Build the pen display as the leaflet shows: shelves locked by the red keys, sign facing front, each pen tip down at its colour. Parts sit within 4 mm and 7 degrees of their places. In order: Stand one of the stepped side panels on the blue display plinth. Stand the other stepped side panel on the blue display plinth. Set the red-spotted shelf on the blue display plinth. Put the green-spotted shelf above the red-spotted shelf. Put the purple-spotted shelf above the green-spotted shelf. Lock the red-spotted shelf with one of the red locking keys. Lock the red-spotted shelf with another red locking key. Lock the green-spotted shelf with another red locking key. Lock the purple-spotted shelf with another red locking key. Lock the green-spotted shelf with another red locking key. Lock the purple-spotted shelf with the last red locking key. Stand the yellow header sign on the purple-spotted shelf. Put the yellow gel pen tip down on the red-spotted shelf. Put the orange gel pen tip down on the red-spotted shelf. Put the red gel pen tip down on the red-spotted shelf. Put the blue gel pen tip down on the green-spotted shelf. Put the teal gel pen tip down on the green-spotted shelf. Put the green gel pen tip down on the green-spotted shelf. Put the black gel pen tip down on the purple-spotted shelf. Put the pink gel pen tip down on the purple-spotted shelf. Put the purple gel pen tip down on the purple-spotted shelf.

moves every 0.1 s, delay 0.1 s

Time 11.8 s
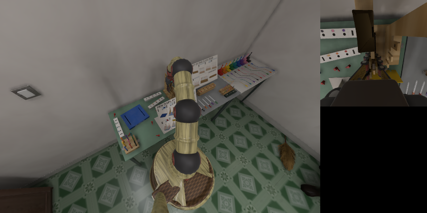C555 R522717450500600501586500552005e526585363

R456497464
R454497462499498501500
R454497461500498501500
R454497462
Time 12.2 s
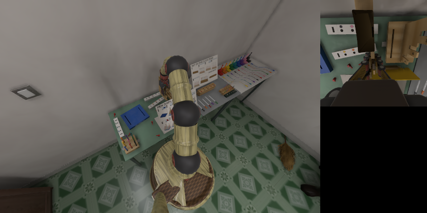C555 R506716436500600500584500554005e517578356

R454497462499498500500
R454498462499498500500
R454498462
R454497462500498501500
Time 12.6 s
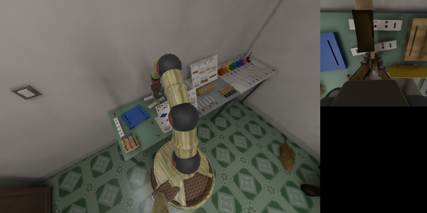C555 R487716421501600500583499556005e507572348

R454497461
R453497461499498501500
R453497462
R454497463499498501500
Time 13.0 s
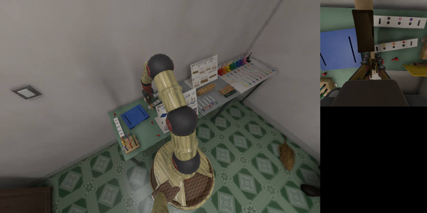C555 R469716407500600500581500558005e498569340

R454498462500498501500
R454498462500498501500
R454497461
R455497462499498501500
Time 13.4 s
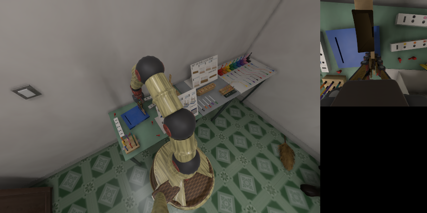C555 R451716392500600500580499560005e489567332

R455498463
R457498465499498501500
R460498467
R467499473500498501500
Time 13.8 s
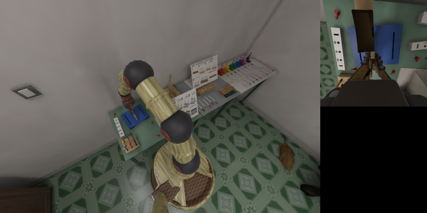C555 R433715377500600500579500562005e480567325

R476501480
R487504489
R495506495
R500505499
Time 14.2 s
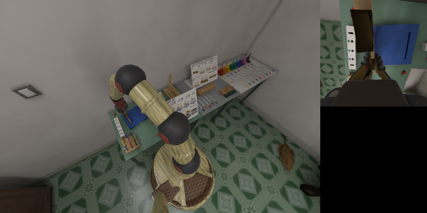C555 R424717370500600500578500563005e476569323

hold
R501498500
hold
hold
hold
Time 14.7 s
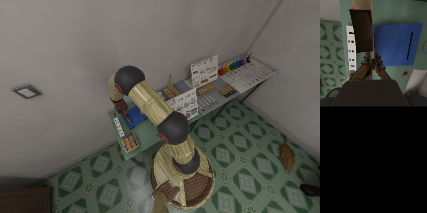C555 R424718370500600500578500563005e475569323

hold
R503498501
hold
hold
hold
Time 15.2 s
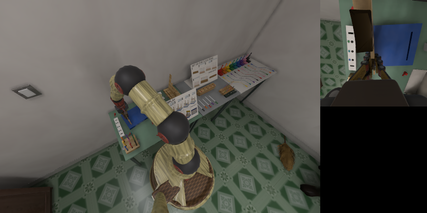C555 R424718370500600500578500563005e476569323

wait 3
R502499500
R502500500
R502501499
R502502498
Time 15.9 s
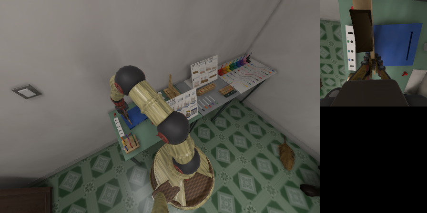C555 R425719370500600500578500563005e475569324

R502503498
R502503499
R502503500
R502504500
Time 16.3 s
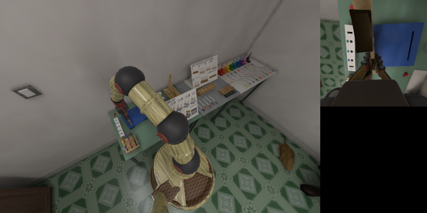C555 R425720370500600500578500563005e475570324

R501504499
R501504499
R501504500
R501504500
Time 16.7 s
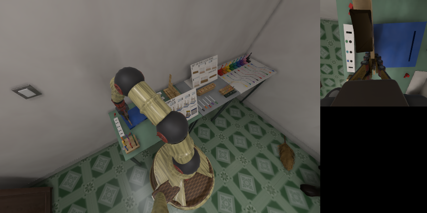C555 R425723370500600500578500563005e474572325

R502503500
R502503500
R502502500
R501502500
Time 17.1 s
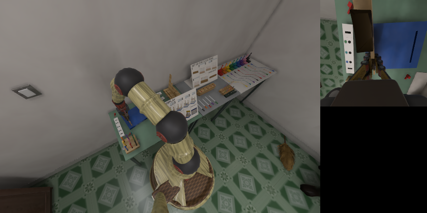C555 R425725370499600500578501563005e474573326

R501501500
hold
hold
R501498500
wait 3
R501498500500500500518
hold
hold
